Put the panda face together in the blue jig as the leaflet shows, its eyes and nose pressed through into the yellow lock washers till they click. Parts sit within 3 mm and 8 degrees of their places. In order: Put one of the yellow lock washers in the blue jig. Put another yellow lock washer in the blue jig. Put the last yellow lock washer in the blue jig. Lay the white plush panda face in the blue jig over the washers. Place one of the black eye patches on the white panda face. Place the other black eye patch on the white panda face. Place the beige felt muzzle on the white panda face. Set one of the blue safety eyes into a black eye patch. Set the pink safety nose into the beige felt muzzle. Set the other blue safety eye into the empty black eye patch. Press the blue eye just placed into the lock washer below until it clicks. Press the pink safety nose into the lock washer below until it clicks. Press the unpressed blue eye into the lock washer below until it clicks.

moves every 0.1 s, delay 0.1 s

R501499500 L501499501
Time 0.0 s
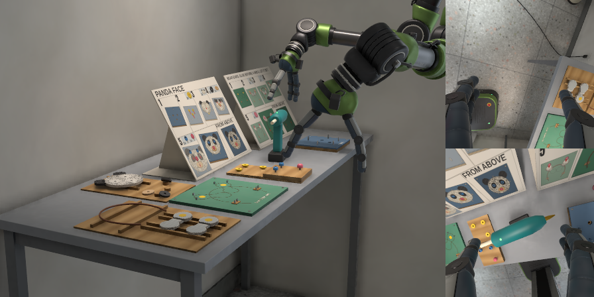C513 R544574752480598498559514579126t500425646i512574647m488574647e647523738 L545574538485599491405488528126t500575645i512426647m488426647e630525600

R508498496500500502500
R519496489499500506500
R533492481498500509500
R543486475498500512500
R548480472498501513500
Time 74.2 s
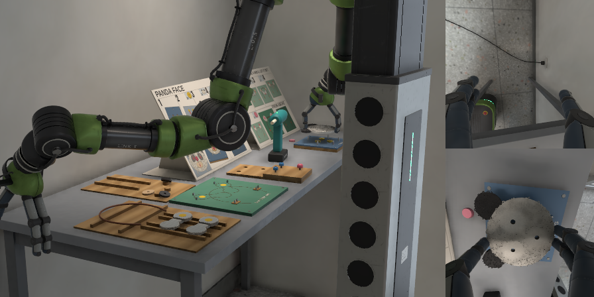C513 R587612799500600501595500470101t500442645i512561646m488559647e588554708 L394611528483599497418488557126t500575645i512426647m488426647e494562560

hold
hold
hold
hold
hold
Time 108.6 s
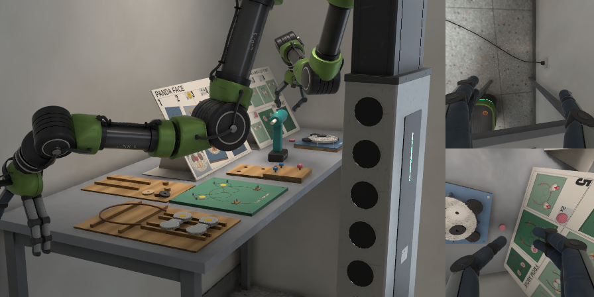C513 R552589803473592529405469509042t500470645i512529647m488529647e570554708 L394611528483599496418488557126t500575645i512426647m488426647e494562560

R445477470508510518500
R447479466507511518500
R449483461505511518500
R452486456504512518500
R456492450502513518500
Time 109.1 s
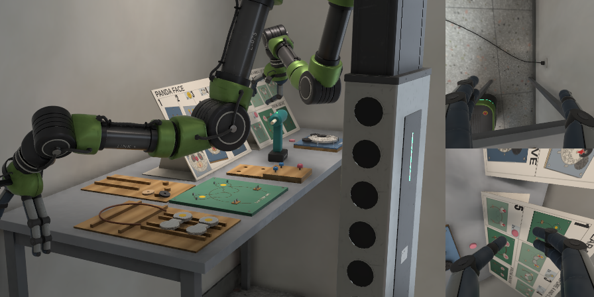C513 R527579789456578544419444518042t500470645i512529647m488529647e567560696 L394611528483599497418488557126t500575645i512426647m488426647e494562560

R459497446500515518500
R464503443498516517500
R468508441496517515500
R472514440494517513500
R475517439493518512500
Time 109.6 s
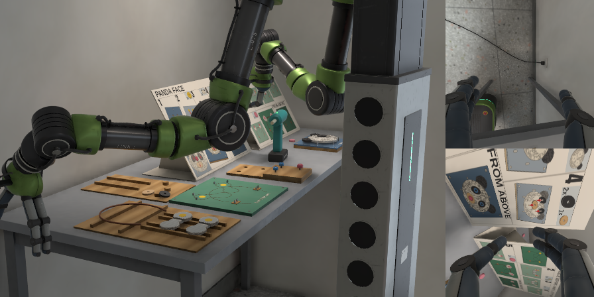C513 R512579768450568554439428534042t500470645i512529647m488529647e571564677 L394611527483599497418488557126t500575645i512426647m488426647e494562560

R478519438492518511500
R480518437491517510500
R480516437489516510500
R480515437488515509500
R480513437487515508500
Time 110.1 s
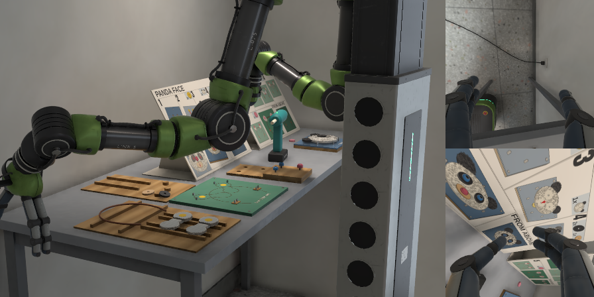C513 R500586738456567559465426558042t500470645i512529647m488529647e580566663 L394611527483599497418488557126t500575645i512426647m488426647e494562560

R480512437487515507500
R479511437486515507500
R478511437486514507500
R476511438485514507500
R475511439484514507500
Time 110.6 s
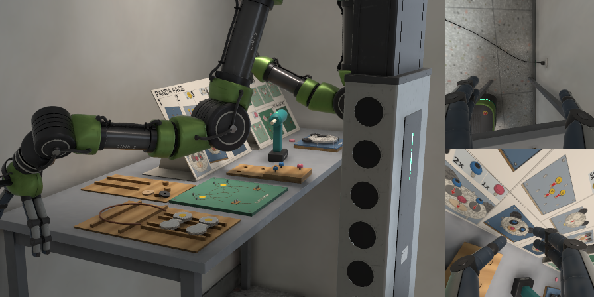C513 R491592710462574555488437577042t500470645i512529647m488529647e586565661 L394611527483599497418488557126t500575645i512426647m488426647e494562560

R473511440483514507500
R471510440483514507500
R470510441483514506500
R469510441482514506500
R469511442482514506500
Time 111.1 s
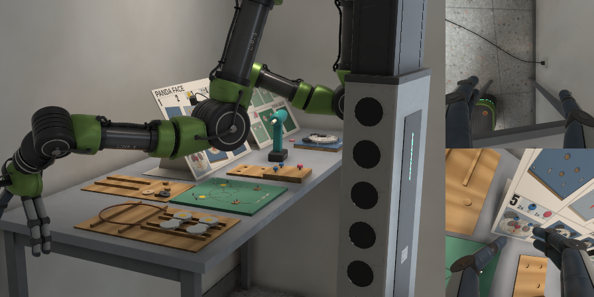C513 R479597683466583544511457590042t500470645i512529647m488529647e584566663 L394611527483599497418488557126t500575645i512426647m488426647e494562560

R469511442481514506500
R470511441481513505500
R470511442480512505500
R472513443481512504500
R474515447482511504500
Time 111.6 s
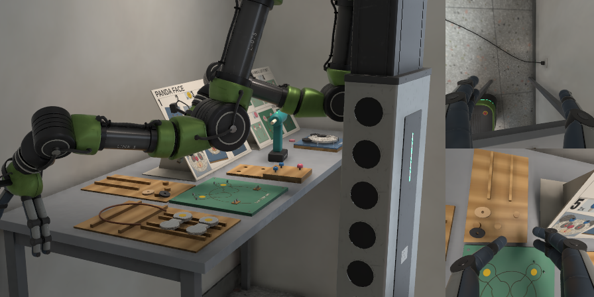C513 R466602657467591526532484593042t500470645i512529647m488529647e576566664 L394611527483599497418488557126t500575645i512426647m488426647e494562560

R478517454484509503500
R482520462486507502500
R487521474490505502500
R492521485
R497515493497501501500
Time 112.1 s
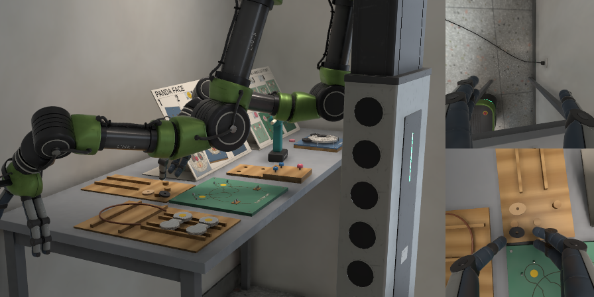C513 R458611638468594512544504590042t500470645i512529647m488529647e569565662 L394611527483599497418488557126t500575645i512426647m488426647e494562560

hold
hold
hold
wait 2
R501499502
hold
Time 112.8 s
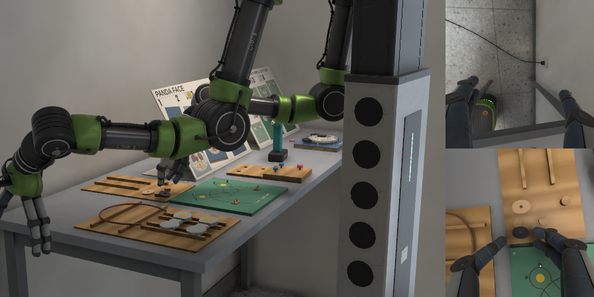C513 R457613637467594510544506589042t500470645i512529647m488529647e569565662 L394611527483599497418488557126t500575645i512426647m488426647e494562560

hold
hold
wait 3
R502506501500496502500
R503512501499492503500
R502516501499492502500
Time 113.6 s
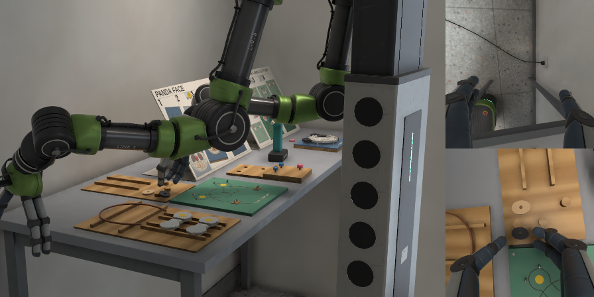C513 R457614638466594509542506591042t500470645i512529647m488529647e569565662 L394611527483599497418488557126t500575645i512426647m488426647e494562560

R500515501499494501500
R499512501
R499508501
R499504501
hold
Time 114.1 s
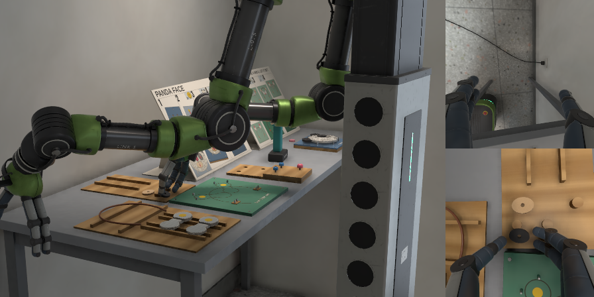C513 R457620638465593506536508593042t500470645i512529647m488529647e569565663 L394611527483599497418488557126t500575645i512426647m488426647e494562560

hold
hold
Rt500504500i500495500m500496500
Rm500495500
Rt500504500i500495500m500495500
Rt500504500i500495500m500495500
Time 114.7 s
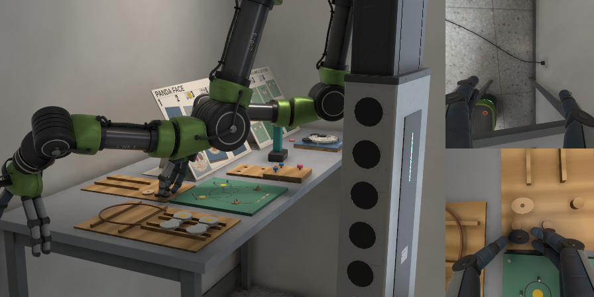C513 R457620638464593506536508593035t500473645i512525647m488526647e569565663 L394611527483599497418488557126t500575645i512426647m488426647e494562560

Rt500504500i500495500m500495500
Rt500504500i500495500m500495500
Rt500504500i500495500m500495500
Rt500504500i500495500m500495500
Rt500504500i500495500m500495500
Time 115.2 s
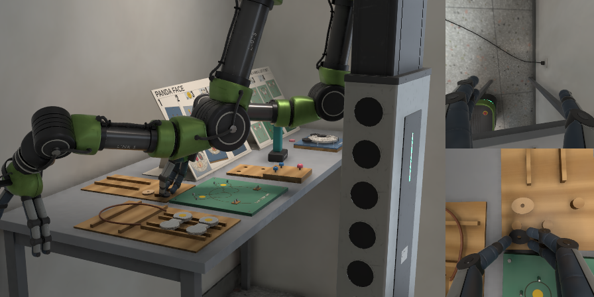C513 R457620638464593506536508593023t500479645i512519647m488519647e569565663 L394611527483599497418488557126t500575645i512426647m488426647e494562560

Rt500504500i500495500m500495500
Rt500504500i500495500m500495500
Rt500504500i500495500m500495500
Rt500504500i500494500m500495500
Rt500504501i500494500m500495500
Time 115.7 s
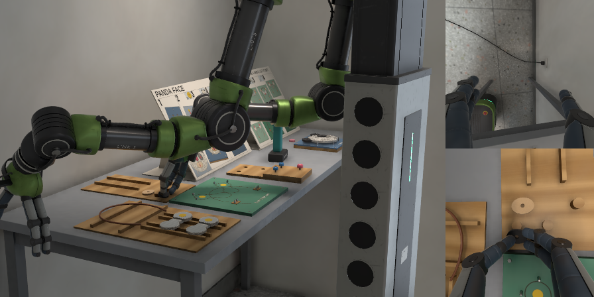C513 R457620638464593506536508593010t500485645i512512647m488512647e569565663 L394611527483599497418488557126t500575645i512426647m488426647e494562560

Rt500504501i500494500m500495500
Rt500505500i500495500m500494500
Rt500506500i500500499m500499500
Rt500506499
Rt500503498i500496498m500497498
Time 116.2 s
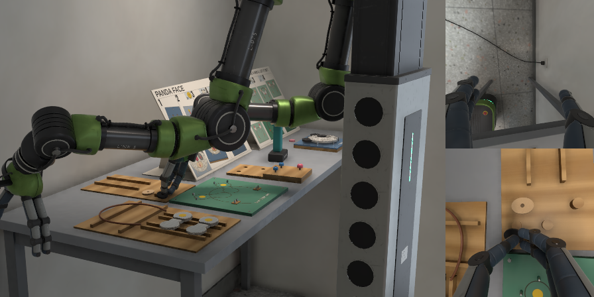C513 R457620638464593506536508593000t500491646i512506647m488507647e569565663 L394611527483599497418488557126t500575645i512426647m488426647e494562560

Rt500505497i500493498m500494497
Rm500494498
Rt500502499
hold
hold
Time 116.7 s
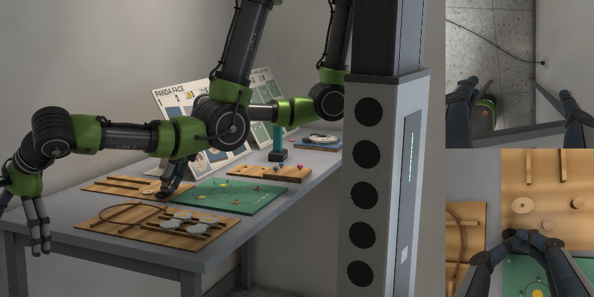C513 R457620638465593506536508593000t500494644i512503646m488504646e569565663 L394611527483599497418488557126t500575645i512426647m488426647e494562560

R503495499t500500499i500500499m500501500
R505490499t500490501i500511501m500511501
R505487498t500479502i500523502m500516501
R505487498t500477502i500523502m500525501
R503490497i500519500
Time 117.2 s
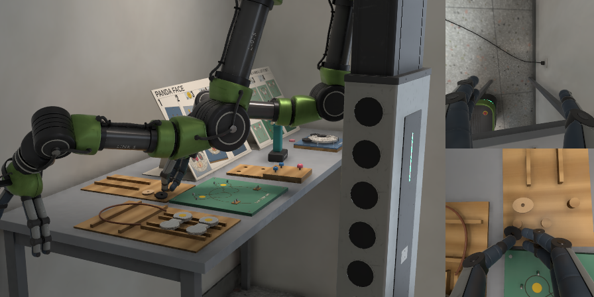C513 R458617638464593506536508593017t500481646i512516647m488514646e570565663 L394611527483599497418488557126t500575645i512426647m488426647e494562560

R502492496
R501494496
R500495496
R500497497
hold
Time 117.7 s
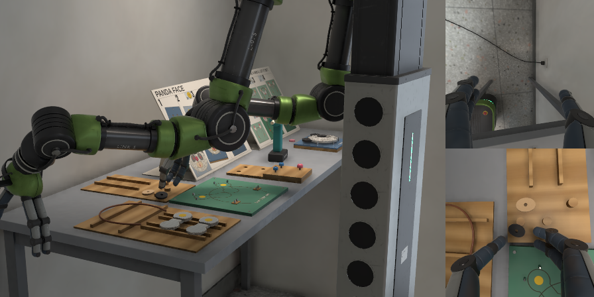C513 R458614636464593506536508593044t500469646i512530646m488530647e570565662 L394611527483599497418488557126t500575645i512426647m488426647e494562560

hold
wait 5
R500501499501507499500
R498503498502514498500
R496505496502520498500
R496505496503522498500
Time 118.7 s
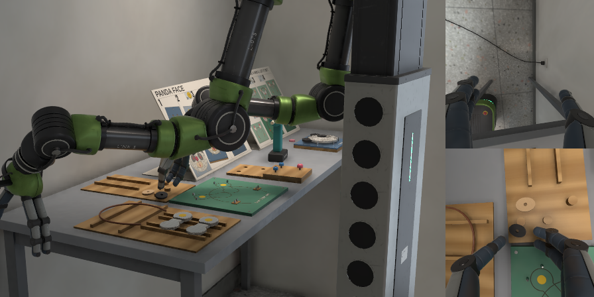C513 R458615636466594508540507592044t500469646i512530646m488530647e569565662 L394611527483599497418488557126t500575645i512426647m488426647e494562560

R496505496503523498500
R496505496502521498500
R496508497502517498500
R496509499501511499500
R498509501501506499500
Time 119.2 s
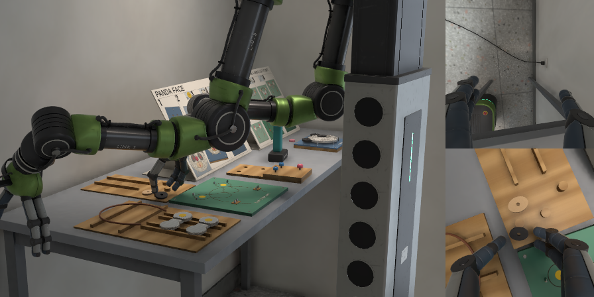C513 R455618634475594522568501573044t500469646i512530646m488530647e564565660 L394611527483599497418488557126t500575645i512426647m488426647e494562560

R499507502
R500504502
hold
hold
hold
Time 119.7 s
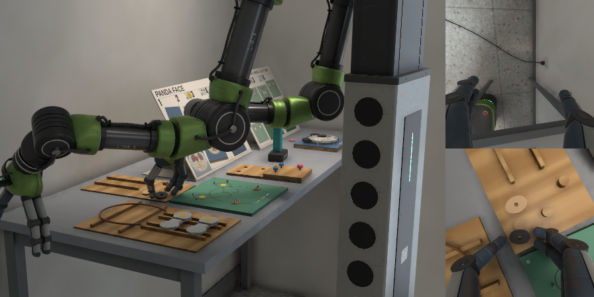C513 R454621634477594524572500569044t500469646i512530646m488530647e563564659 L394611527483599497418488557126t500575645i512426647m488426647e494562560

Rt500505499i500496500m500495499
Rt500506499i500495500
Rm500495500
Rt500505500i500495500m500496500
Rt500504500i500495500m500496500
Rt500504500m500495500
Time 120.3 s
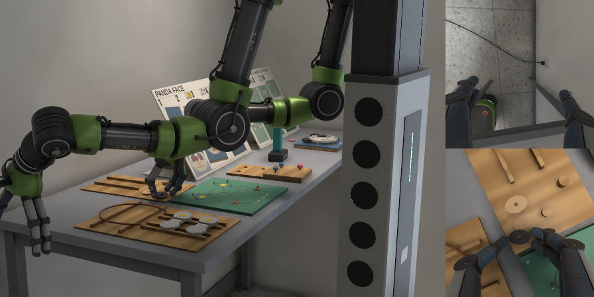C513 R454621635477594524572500569033t500475645i512525646m488525646e563564659 L394611527483599497418488557126t500575645i512426647m488426647e494562560

Rt500504500i500495500
Rt500504500i500496500m500496500
Rt500504500i500496500m500496500
Rt500504500i500495500m500496500
Rt500504500m500496500
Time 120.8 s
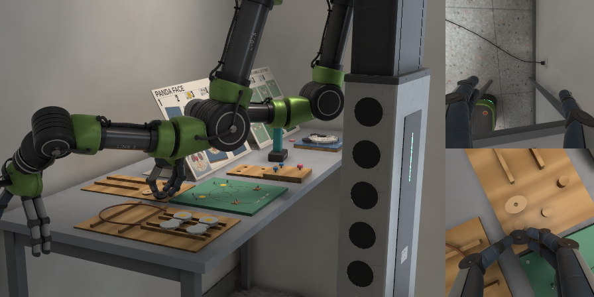C513 R454621635477594524572500569021t500481645i512519646m488519646e563564659 L394611527483599497418488557126t500575645i512426647m488426647e494562560

Rt500501500i500499500m500501500
Rt500503498i500498499m500498499
Rt500506498i500496499m500497499
Rm500496499
Rm500496499
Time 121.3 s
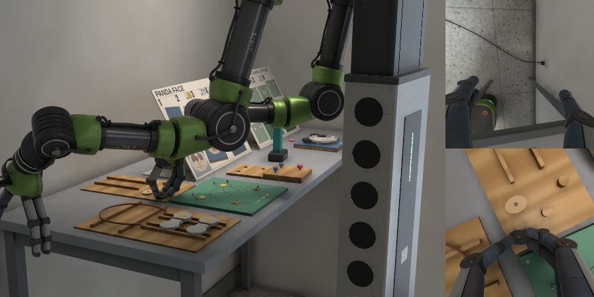C513 R454621635477594524572500569019t500482645i512518647m488518646e563564659 L394611527483599497418488557126t500575645i512426647m488426647e494562560

hold
Ri500496498
hold
hold
R502497500
R502495499
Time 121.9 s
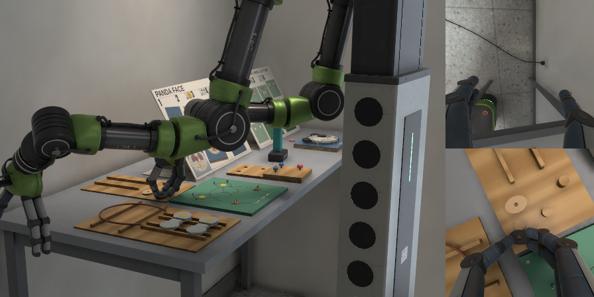C513 R454621635477594524572500569019t500482646i512517646m488518646e563564659 L394611527483599497418488557126t500575645i512426647m488426647e494562560

R503492498
R503490498
R503485501500501500500
R504479505500502499500
R509472514500504497500
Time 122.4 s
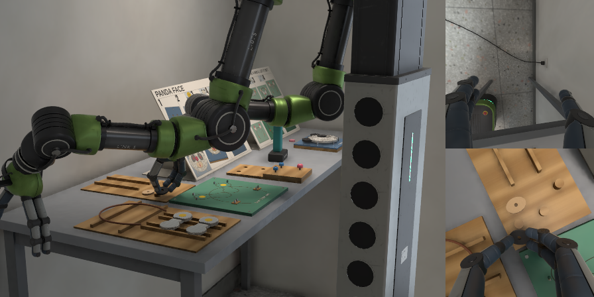C513 R455617634477594524573500569019t500482646i512518646m488518646e563564659 L394611527483599497418488557126t500575645i512426647m488426647e494562560

R514466525500507495500
R520464537500510493500
R526465545500513492500
R530468550499516491500
R533470551499517491500
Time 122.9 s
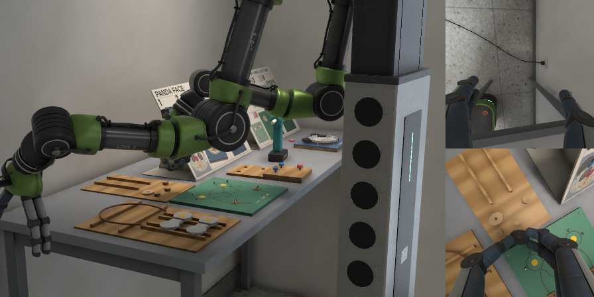C513 R462603648488596526581494559019t500482646i512518646m488518646e566565661 L394611527483599497418488557126t500575645i512426647m488426647e494562560

R536472551499518490500
R538473551499518491500
R540474551498519491500
R542475550498519492500
R543475549497520493500
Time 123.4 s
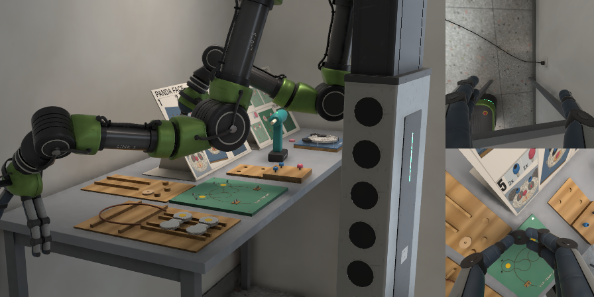C513 R478591670507597523592484536019t500482646i512518646m488518646e570565664 L394611527483599497418488557126t500575645i512426647m488426647e494562560

R544475549497521494500
R544476549497521496500
R544477549496522497500
R544477549496522499500
R545478550497522500500t500506498i500497500
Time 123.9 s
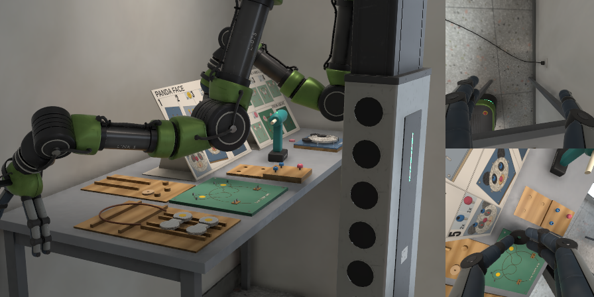C513 R495581689518597514597480510019t500482646i512518646m488518646e575566665 L394611527483599497418488557126t500575645i512426647m488426647e494562560

R545479551498522502500
R545481551498521503500
R545482552499521503500
R546485552499520503500
R546487551500519502500
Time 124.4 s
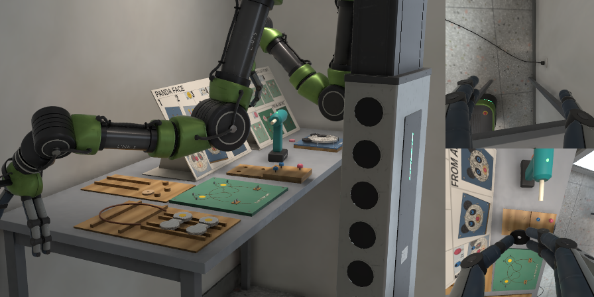C513 R515572713518598502596484477019t500482645i512518647m488518646e578566665 L394611527483599497418488557126t500575645i512426647m488426647e494562560

R548490551500518501500
R549492550500517499500
R551495549499515498500
R552498547498513496500
R553501546497512495500
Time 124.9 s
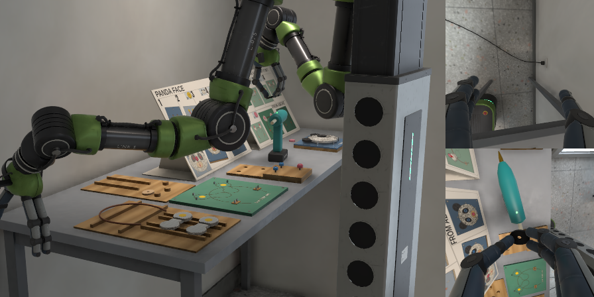C513 R536568734517599496587484453019t500482645i512518647m488518646e576566670 L394611527483599497418488557126t500575645i512426647m488426647e494562560

R553504547497511495500
R552508547496510495500
R550512548496508497500
R548516549497507498500
R544522550499507501500
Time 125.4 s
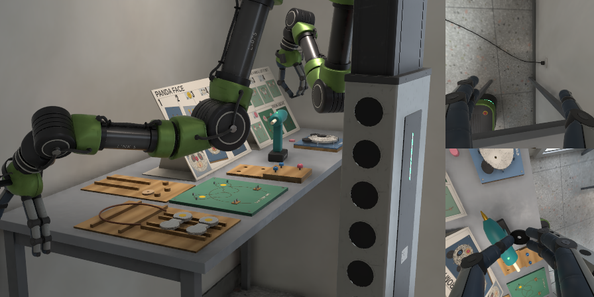C513 R557571754521597487578476442019t500482645i512518647m488518646e575564682 L394611528483599497418488557126t500575645i512426647m488426647e494562560

R540527551500507503500
R535532551503507505500
R531536550505507506500
R528541548507508507500
R526543546508509508500
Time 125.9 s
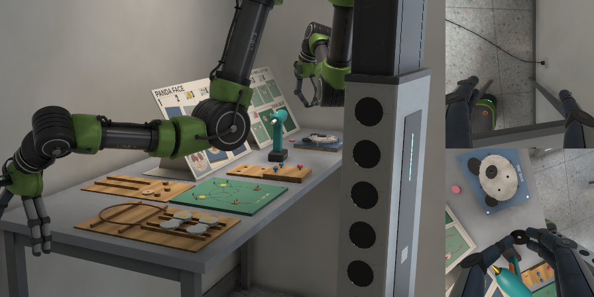C513 R571582774515598486573480435019t500482645i512518647m488518646e578561693 L394611528483599497418488557126t500575645i512426647m488426647e494562560

R523545541509509508500
R521544535509509507500
R518542528509509505500
R514539521507508504500
R509534514506505503500
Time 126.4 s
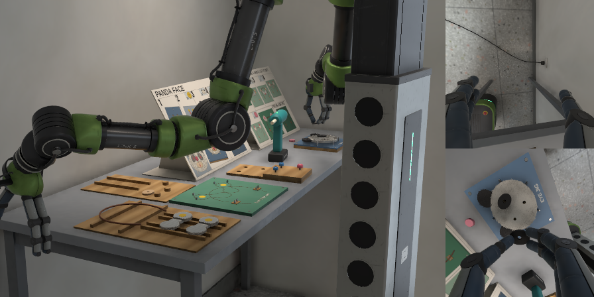C513 R581603792502600496564496423019t500482645i512518647m488518646e582560696 L394611528483599497418488557126t500575645i512426647m488426647e494562560

R506528508504503502500
R504517503
R502508501
hold
hold
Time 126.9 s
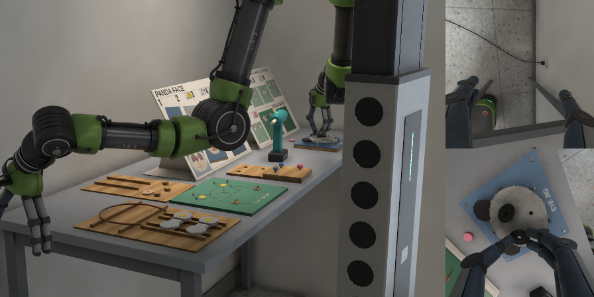C513 R583612795500600500561500421019t500482645i512518647m488518646e583560696 L394611528483599497418488557126t500575645i512426647m488426647e494562560

hold
hold
hold
R500500498
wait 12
R501500500501496499500
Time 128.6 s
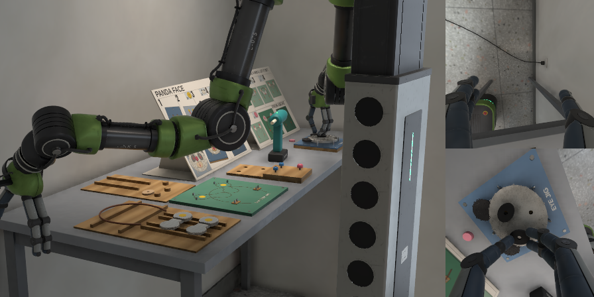C513 R583612795500600500561500421019t500482645i512518647m488518646e583560696 L394611528483599497418488557126t500575645i512426647m488426647e494562560

R501500500503491497500
R500501499503488496500
R500502499503488496500
R500503499502491497500
R501504500
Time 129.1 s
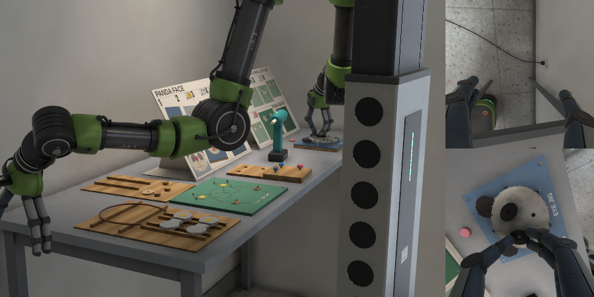C513 R583612795504600503570500429019t500482645i512518647m488518646e583560695 L394611528483599497418488557126t500575645i512426647m488426647e494562560

R501504500
R501504500
R501503499
R501503499
hold
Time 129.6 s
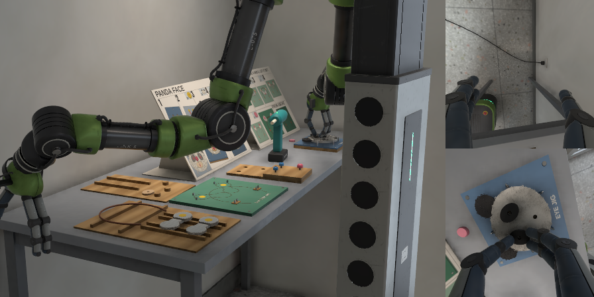C513 R583614795505600505573500432019t500482645i512518647m488518646e583560695 L394611528483599497418488557126t500575645i512426647m488426647e494562560

hold
hold
Rt500504498i500497499m500498499
Rt500502500i500499500m500499500
Rt500499500i500501500m500501500
Rt500498500i500502500m500502500
